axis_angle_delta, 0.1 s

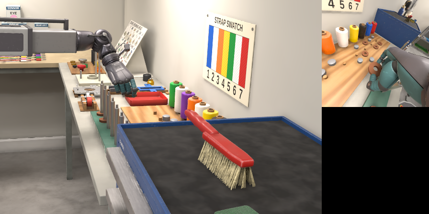R 746 30 133, 29 6 -96, 22 -98 0, 16, tips 17 22 105, 17 74 105, 7 32 75, -8 28 69, -17 31 60. Base. Camera 404 -1589 589, 26 92 -28, 96 -26 4

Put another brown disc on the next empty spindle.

position: -3.8 -0.4 3.1; rotation: -0.08 0.03 -1.00 1.1; gripper: 0.1; thumb: 0.1 0.6 -0.2; index: 0.1 -0.7 -0.2; middle: 0.0 0.0 -0.3; ring: 0.0 0.0 -0.3; little: 0.1 0.0 -0.2
base: 0.0 0.0 0.0
